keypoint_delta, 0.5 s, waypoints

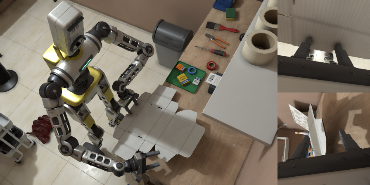R -31 1482 462, 92 24 30, -8 88 -47, 75. L -172 1572 813, 29 94 -18, -56 1 -83, 60. Base. Camera 1560, -7 86 50, 100 9 0

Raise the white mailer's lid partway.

R519499524499497500504495496 L500500500500500500500500500 B500500500
